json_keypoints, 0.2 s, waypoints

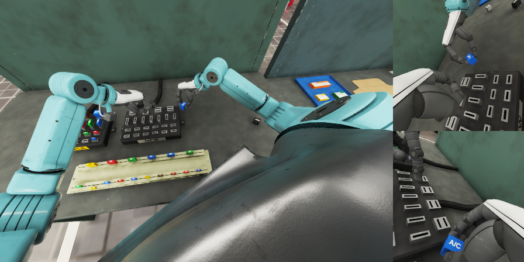R 491 -256 84, -1 26 -97, 99 16 3, 19, tips 14 28 124, 24 61 126, 7 62 125. L 505 -72 129, 0 0 -100, -35 94 0, 0, tips 33 -78 95, 29 -110 122, 6 -40 64. Base. Camera 111 -42 528, 43 -33 -84, -61 -80 0
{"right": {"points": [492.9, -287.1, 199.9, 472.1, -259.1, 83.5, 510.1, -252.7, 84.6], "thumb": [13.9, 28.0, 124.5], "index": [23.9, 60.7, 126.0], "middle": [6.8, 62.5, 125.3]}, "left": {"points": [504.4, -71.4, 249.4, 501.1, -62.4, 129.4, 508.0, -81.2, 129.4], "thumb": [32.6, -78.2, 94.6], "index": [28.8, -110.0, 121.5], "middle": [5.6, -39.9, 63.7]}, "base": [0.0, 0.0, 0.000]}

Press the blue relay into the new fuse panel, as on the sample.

{"right": {"points": [499.6, -275.4, 205.1, 491.2, -244.3, 88.9, 515.0, -244.3, 89.6], "thumb": [16.7, 47.9, 118.7], "index": [22.1, 49.2, 122.5], "middle": [6.2, 54.7, 122.3]}, "left": {"points": [504.3, -71.4, 249.5, 500.9, -62.5, 129.4, 507.9, -81.2, 129.5], "thumb": [32.5, -78.4, 94.7], "index": [29.1, -110.4, 121.2], "middle": [5.5, -40.3, 64.0]}, "base": [0.1, 0.1, 0.000]}
